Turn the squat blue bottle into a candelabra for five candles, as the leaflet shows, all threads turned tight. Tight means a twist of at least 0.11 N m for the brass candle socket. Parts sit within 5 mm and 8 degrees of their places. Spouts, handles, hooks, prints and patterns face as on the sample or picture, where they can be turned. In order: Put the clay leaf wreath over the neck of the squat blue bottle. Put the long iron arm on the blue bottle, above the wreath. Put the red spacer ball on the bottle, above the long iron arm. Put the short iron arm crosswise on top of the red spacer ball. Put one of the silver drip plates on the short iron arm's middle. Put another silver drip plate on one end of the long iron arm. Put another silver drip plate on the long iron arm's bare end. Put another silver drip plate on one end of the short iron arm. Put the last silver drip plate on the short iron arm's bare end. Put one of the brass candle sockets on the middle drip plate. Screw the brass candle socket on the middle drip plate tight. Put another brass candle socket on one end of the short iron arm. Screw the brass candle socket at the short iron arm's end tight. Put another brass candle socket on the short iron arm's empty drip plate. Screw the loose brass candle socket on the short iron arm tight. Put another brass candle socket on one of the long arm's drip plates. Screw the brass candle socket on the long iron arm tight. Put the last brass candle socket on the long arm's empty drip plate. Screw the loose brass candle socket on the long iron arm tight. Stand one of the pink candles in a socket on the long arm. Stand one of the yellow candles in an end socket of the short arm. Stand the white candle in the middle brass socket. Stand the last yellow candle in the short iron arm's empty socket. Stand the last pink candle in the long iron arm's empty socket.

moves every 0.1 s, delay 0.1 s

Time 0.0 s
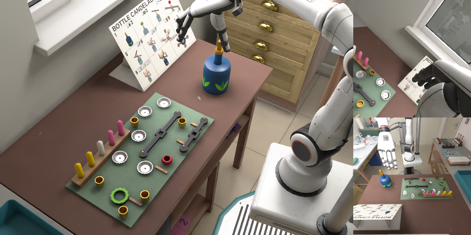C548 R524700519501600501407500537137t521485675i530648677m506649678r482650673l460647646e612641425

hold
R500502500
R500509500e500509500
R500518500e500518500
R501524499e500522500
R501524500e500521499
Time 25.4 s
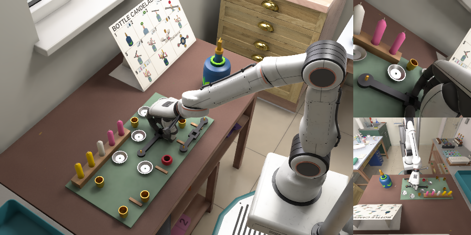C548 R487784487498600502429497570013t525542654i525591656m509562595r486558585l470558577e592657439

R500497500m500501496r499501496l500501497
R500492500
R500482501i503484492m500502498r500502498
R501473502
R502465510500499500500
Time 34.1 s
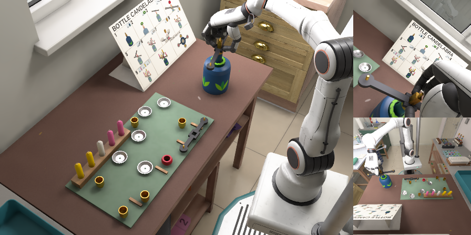C548 R543736554497600500412498547015t525541655i525590656m509564589r486560579l468559573e603656444

Ri500502500r499500500l501500500
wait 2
R500499499t499498500i499502500
R500495499t499493500i499507499m500498507r500497504l501498505
R500488499i499507500m500497510r500497509l501499505
R501478499m500498511r500497509l501499505
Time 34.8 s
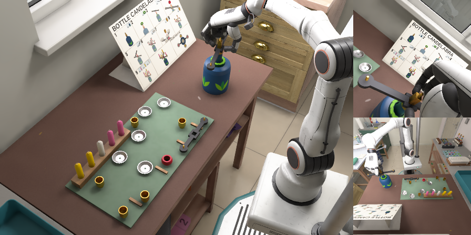C548 R543735554497600500412498547022t524536655i524596656m509563591r486559581l468559574e603656444

R500470497m500500508r500500503l502497505
R495466489m500501506r500500503l501497505
R489468478r500500503l501498504
R483484466
R479500458m500500501r500500503l500501502
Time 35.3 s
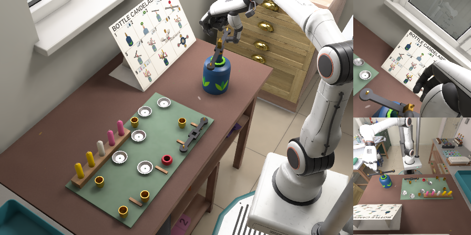C548 R541720549497600500412498548028t524532655i523601656m509562604r486557590l470555582e604656439

R478510456500499499500
R478513455r500500502
R479515456
R479517456
R479518457
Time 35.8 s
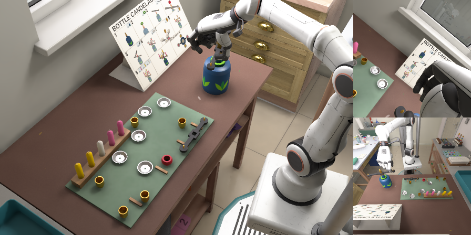C548 R529724526499600501412498547028t524532655i523601656m509562605r486557594l469556584e611656424

R479519458499499500500
R479520458
R479521458
R480521459
R480522459
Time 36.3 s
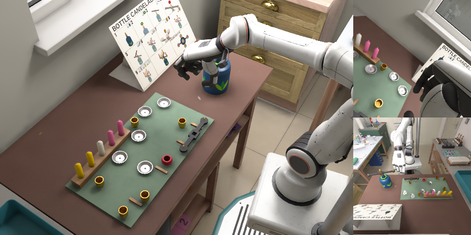C548 R517735502499600501411499546028t524532655i523601656m509562605r486557594l469556584e621658419

R480523459499500500500
R480524459
R481525460
R481526461
R481526462499499500500
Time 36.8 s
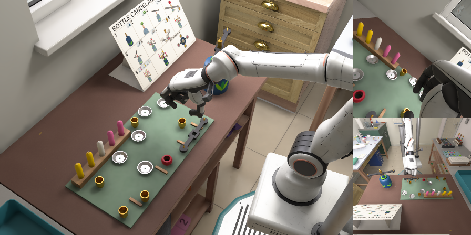C548 R506749480500600500411500546028t524532655i523601656m509562605r486557594l469556584e627659424

R481528462
R482529464
R484529467
R487527474
R491524482
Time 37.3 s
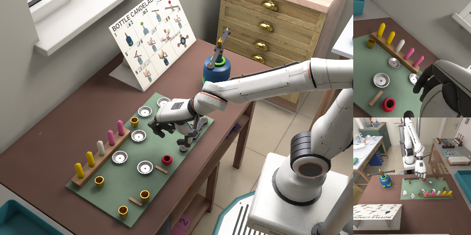C548 R496764460501600500411500546028t524532655i523601656m509562605r486557594l469556584e619657432

R495518490
R498512495
R500506499
R501502500500500500500
hold
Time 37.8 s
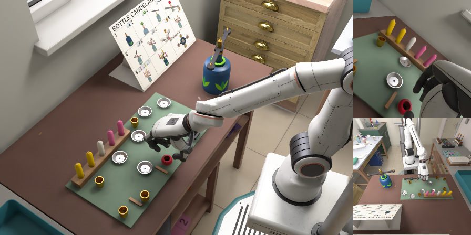C548 R493773454500600500411500545028t524532655i523601656m509562605r486557594l469556584e613656433

hold
R500499501
hold
R500505501
R500513501
R501519501
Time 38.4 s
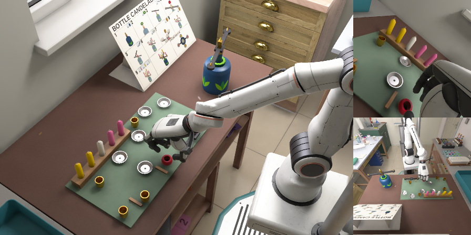C548 R493774454500600500411500545028t524532655i523601656m509562605r486557594l469556584e612656433

R501521501
R501517500
R501512500
R501505500
R501502501
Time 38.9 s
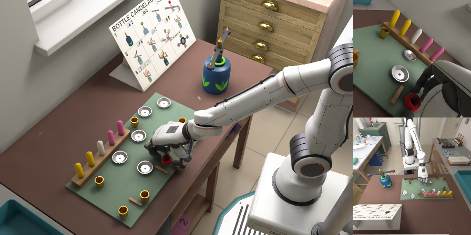C548 R493783454500600500411501545028t524532655i523601656m509562605r486557594l469556584e606656434

hold
Rt500503500i500499500
Rt501508500i501495500
hold
Ri500495500
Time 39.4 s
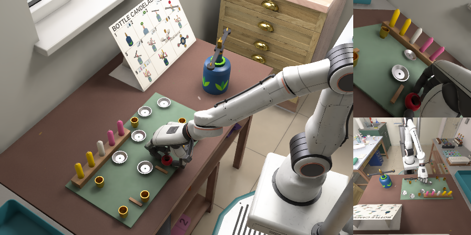C548 R493783454500600500411500545022t524537655i524598656m509562605r486557594l469556584e605656434

Rt499497500i499500500
Rt499500499i500497499m500500499r500501499l501500499
Rt500505498i501494498m500499495r500500496l501500496
Rt501509497i502490497r500500496
Ri501492497m500500495r500500496l501501496
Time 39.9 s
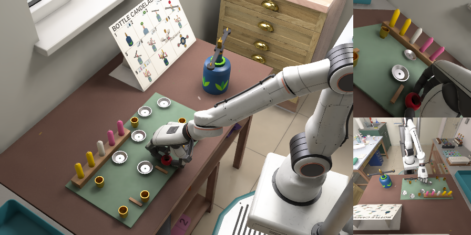C548 R493783454500600500411500545018t524538654i524594656m509561602r486557591l470556582e605656434

Rt501508498i501492498m500500495r500500496l501501496
Rt501509498r500501496
Rm500500496r500501496l500501497
Ri501492497m500500496r500501496l500501497
hold
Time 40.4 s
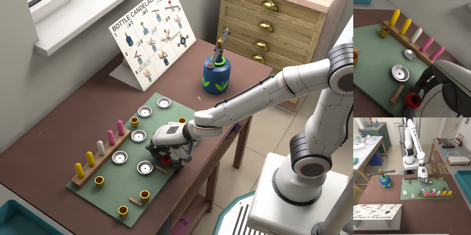C548 R493783454500600500411500545017t524539655i524593656m509561595r486558585l470558577e605656434

Rt501508497m500501496r500501496l500501497
hold
R500499501
R500499502m500502498r499502499l500501499
hold
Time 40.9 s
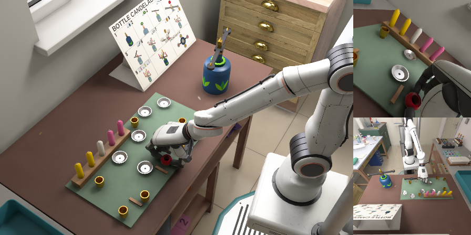C548 R493783455500600500411500545017t524540654i524593656m509562590r486558580l469559573e605656434

hold
R501498500r500502499
R501493500
R501486500
R501476502
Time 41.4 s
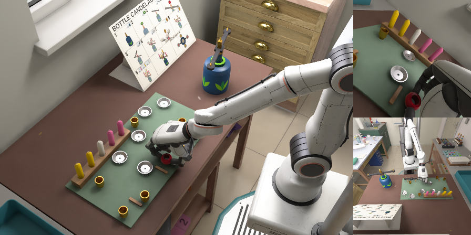C548 R493781455500600500411500545018t524540654i524593656m509564589r486561579l469560572e606656434

R503468505500501500500
R508462515500502500500
R513460526500502500500
R517462534500503500500
R519464537500503499500
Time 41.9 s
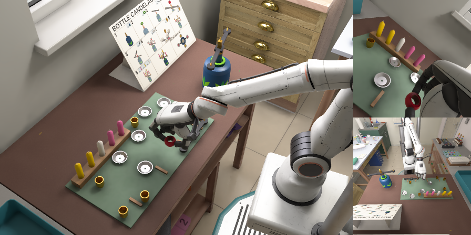C548 R497763463499600500412499548018t524540654i524593656m509564589r486561579l469560572e619657432

R521466540500503499500
R521469541500503499500
R521470542501504499500
R521472543501504499500
R522472544501503499500
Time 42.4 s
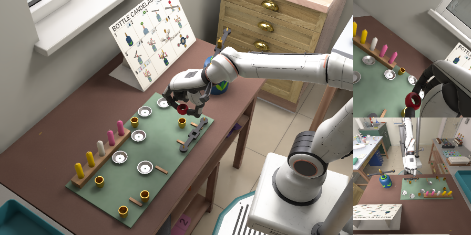C548 R508745484499600499415500553018t524540654i524593656m509564589r486561579l469560572e627659423

R522474544501503499500
R522475544501504499500
R522476545500504499500
R523475546500503499500
R523477545501503499500
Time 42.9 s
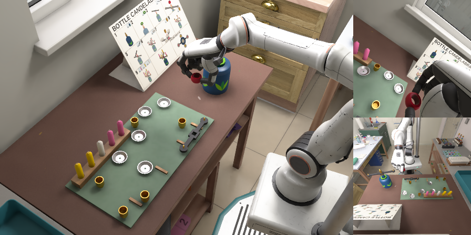C548 R520731508499600499419500558018t524540654i524593656m509564589r486561579l469560572e622659418

R523478546501504499500
R523480545501504499500
R523480546501503499500
R523482546501503499500
R523485546501504499500
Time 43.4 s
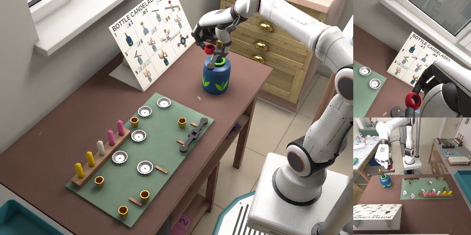C548 R533719532499600500422500563018t524540654i524593656m509564589r486561579l469560572e611656424

R522488543
R518494535500502500500
R515500528500503500500
R509505517
R504506508
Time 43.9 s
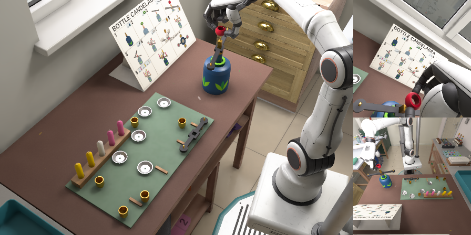C548 R543716552499600499425500567018t524540654i524593656m509564589r486561579l469560572e605656437

R501505502
hold
hold
hold
hold
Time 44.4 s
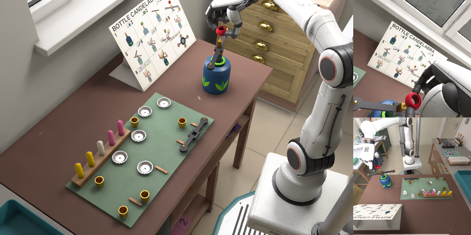C548 R544718553500600499426500567018t524540654i524593656m509564589r486561579l469560572e604656438

hold
R500499498
hold
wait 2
R500501499
R500503499
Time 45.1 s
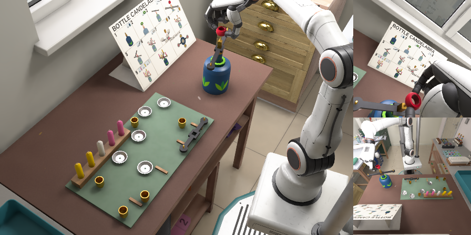C548 R544717553500600500426500567018t524540654i524593656m509564589r486561579l469560572e605656437

R500504499
R500505499
R500505499
R500505499
R500505499
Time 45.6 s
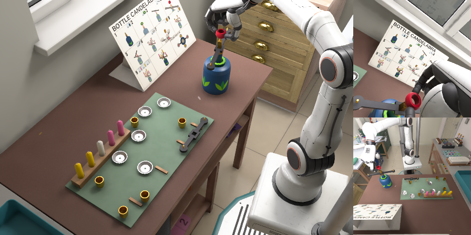C548 R543720553500600500426500567018t524540654i524593656m509564589r486561579l469560572e605656437

R500504499
R500504499
R500505499
R501505500
R501505500
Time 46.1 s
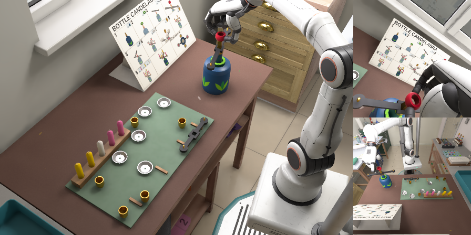C548 R543723553500600499425500567018t524540654i524593656m509564589r486561579l469560572e605656437

R500505500
R500505499
R500504499
R500504499
R500505500
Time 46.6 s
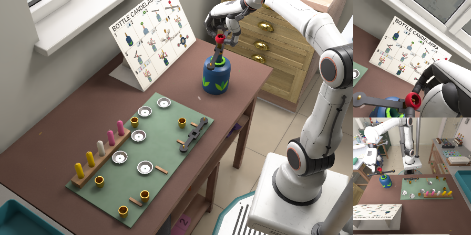C548 R543726553500600500425500567018t524540654i524593656m509564589r486561579l469560572e605656437

R500505500
R501505500t501507498i501491496
R501504499
R500504499
R500505499
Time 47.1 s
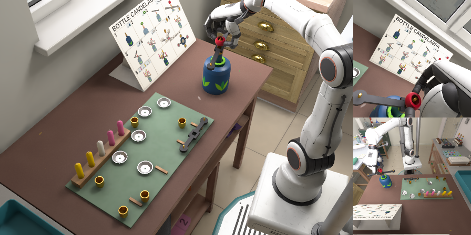C548 R544729553500600500426500567018t524539654i524593656m509564589r486561579l469560572e605656437

R500506499
R501505500
R501505500
R500504499
R500504499
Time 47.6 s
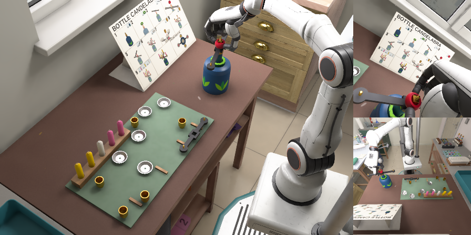C548 R544732553500600499425500567018t524539654i524593656m509564589r486561579l469560572e604656438

R500505499
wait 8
Rt501505499i501495498
Rt500501500i500499500
Rt500499500i500501500
Rt500498500i500501500
R500498500t500500499i500499500
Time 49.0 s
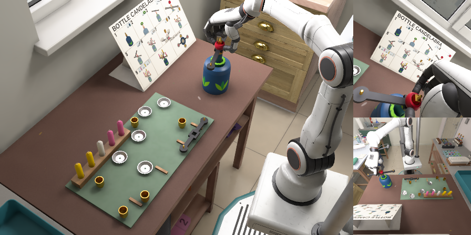C548 R543733553500600499425500567020t523538654i524594656m509564589r486561579l469560572e604656438

R500492500t500499500i500500499
R500484499t500498500i500501500
R501475499i500502500
R497470495501499500500t500499500
R488476481500493500500m500499505r500499502l500499502
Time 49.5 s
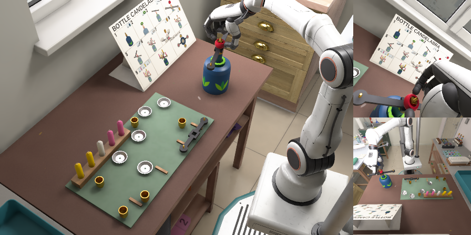C548 R543727553500600500425500567023t523536654i524596656m509564589r486561579l469560572e605656437

R479485467500488500500m500498510r500497509l501497507
R475495460500485499500m500497511r500498506l500498505
R474503457499484500500i499501500m500500508r500496506l501498507
R473509457499484500500m500500506r500497505l501499506
R473512457499484500500i500501501l501499505
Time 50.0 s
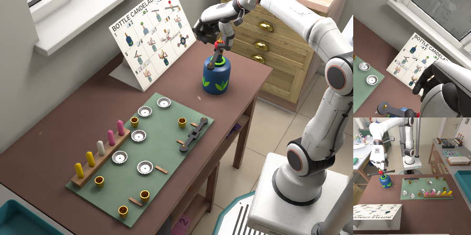C548 R533721536501600501413500550022t523536654i524597656m509561601r486558587l469557579e607656431

R474516457499484501500m500500503r500500503
R475520459499484501500r500501502l500500501
R476523462499484501500
R477528464499484501500r500501502
R480533466499484501500
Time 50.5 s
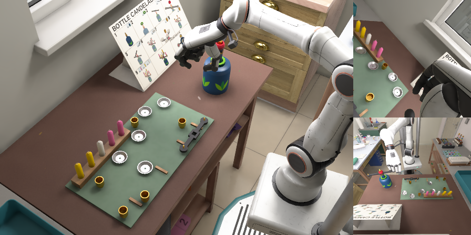C548 R518730514501600501402501521023t523536654i524598657m509562605r486556592l469556584e610656427

R482537469499484500500
R484541475499485501500
R486545479499485501500
R490547484499485501500
R494545488499486501500
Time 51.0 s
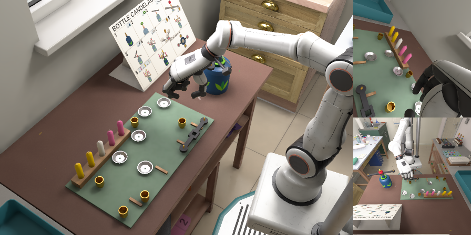C548 R509751499501600501400501491023t523536654i524598657m509562605r486557594l469556584e607656433

R497540493499488501500
R499531497499490501500
R500522499500493501500
R500514499500496501500
hold
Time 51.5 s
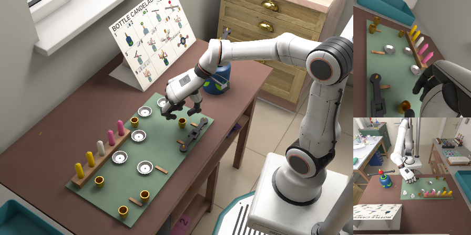C548 R506770495500600501404501470023t523536654i524598657m509562605r486557594l469556584e598656443

R501501500500500500500
hold
hold
R502506500
R504513500
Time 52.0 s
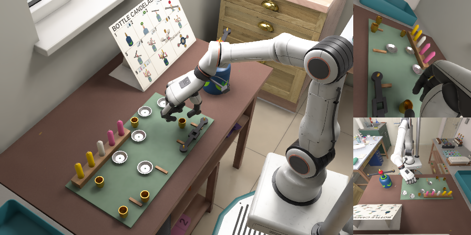C548 R506772495500600501405500469023t523536654i524598657m509562605r486557594l469556584e597657444

R503517500
R501516500
R501512500
R501507499
R500503499
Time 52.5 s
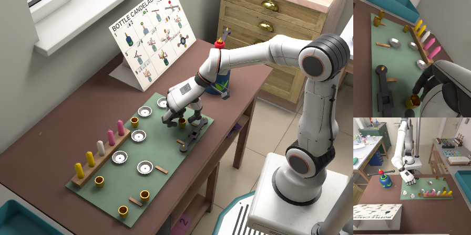C548 R507780495500600500405500469023t523536654i524598657m509562605r486557594l469556584e594657447

hold
hold
R501499500t501503501i500497500
Rt501505501i500495500
Rt501505500i501495500
Ri500495500
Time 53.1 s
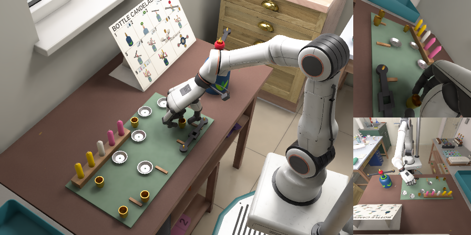C548 R507780495500600500405500469019t524538655i524595657m509562605r486557594l469556584e594657447

Ri501495500
Rt500501500i501495500
Rt500502500i501494500
Rt500503500i500500499
Rt500500499i500499499
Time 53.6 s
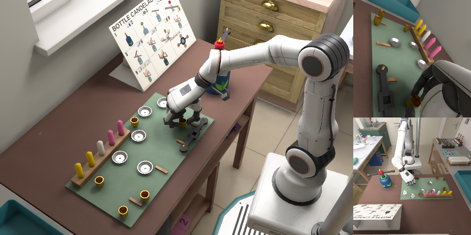C548 R507780495500600500405500469012t524542655i525588657m509562605r486557594l469556584e594657447

Rt500502499i500496498m500500498r499501498l501500498
Rt500504498i501493497m500499495r500500496l501501496
Rt501506498i501493497r500500496
Rt501507498i501493498m500500495r500500496l501501496
Rm500500495r500500496l501501497
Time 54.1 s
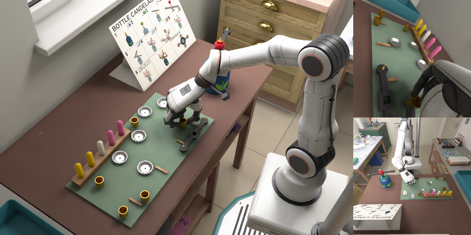C548 R507780495500600500405500469011t524542654i525587656m509561601r486557590l470557581e594657447

Rt500507498r500500496l500501497
Ri501493497m500500496r500501496l500501497
Rm500500496r500501496l500501497
R500498500
R500493500t500506498i501494497m500501496r499501496l500501497
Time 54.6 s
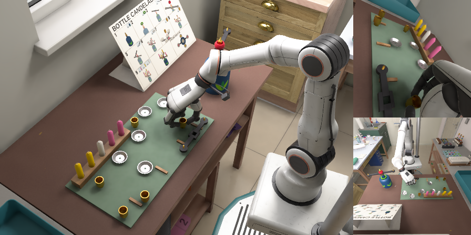C548 R507780495500600500405500469010t524543654i525587657m509561594r486558584l470558576e594657447

R498489502t501503499i501496498
R490492507m500502498r499502499l500500499
R483498512t500503499m500501501
R484503511l501499501
R490505507t500504499
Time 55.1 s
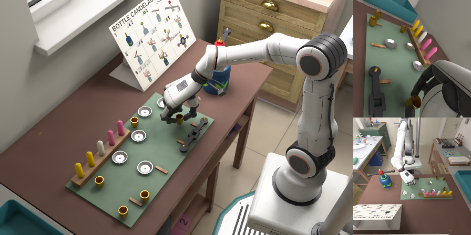C548 R503777498500600500405500469012t525542654i525587657m509563590r486559581l469559573e592658449

R495506504t500505499i500495498m500500499r500501499
R499505501l500501499
R501503500t500507498i501494497m500501498r500501498
Ri501493497
hold
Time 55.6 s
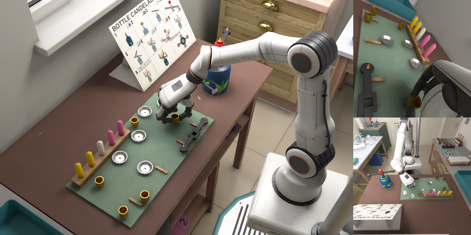C548 R500780500500600500405500469011t524543655i525587657m509564590r486560580l469559573e589659452

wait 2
Rt501505499i501495498
Rt500502499i500498499
Rt500499500i500501500
Rt500498500i500501500
Rt500498500i500502500
Rt500497500i500502500
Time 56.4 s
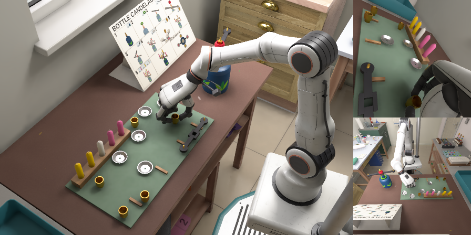C548 R500780500500600501405500469014t524541655i525588657m509564589r486561580l469560573e589659452

Rt500497500i500503500
Rt500499500i499504500m500499502r500499502l500499502
Rt500501500m500499508r500498506l500500504
Rm500497511r500498505l500498505
R500498499t500499500i500502499m500498510r500498509l501497508
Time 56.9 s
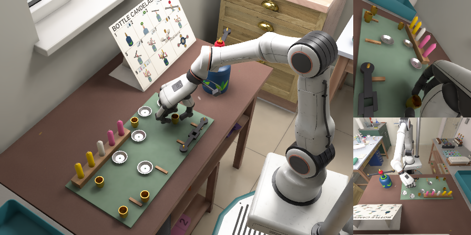C548 R500780500500600500405500469018t524539654i524593657m509563592r486559582l468559575e589659452

R500493499t499496500i499505499m500500507l502497505
R501486500m500501505r500499506l501498504
R502482499500503500500r500500503l501500502
R503481498500507500500r500500502l500500503
R507484494500512500500
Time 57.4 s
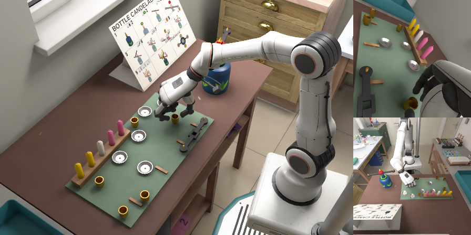C548 R500775500500600500404500471023t523536654i524598656m509562605r486557592l470555583e591658450

R511489491500516501500r500500501
R514493488500517501500
R515496487500517500500l501500500
R515498487500518500500
R515499487500518501500
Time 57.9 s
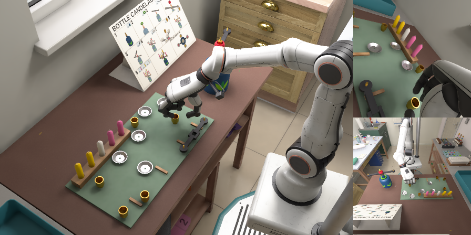C548 R506770495499600500400499500024t523536654i524598656m509562605r486557594l469556585e603656437

R515500487500518500500
R515501487500517499500
R514501488501516500500
R514502489501515500500
R512502491500513500500
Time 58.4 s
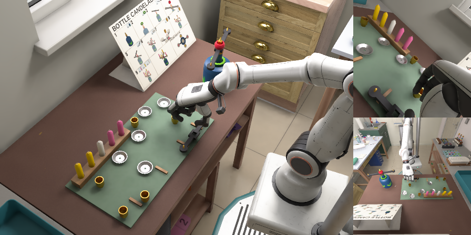C548 R514770488498600501406498533024t523536654i524598656m509562605r486557594l470556585e618657424

R509502492500512500500
R507501494500509499500
R505500496500506499500
R502500498500504499500
hold
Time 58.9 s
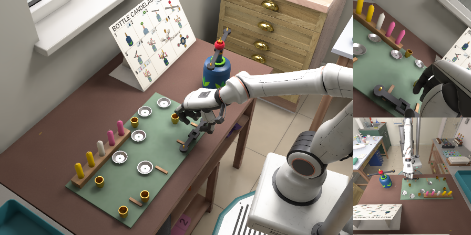C548 R518771484498600502414497551024t523536654i524598656m509562605r486557594l470556585e627659420

R500500500500500500500
hold
hold
R498506501
R498508501499499499500
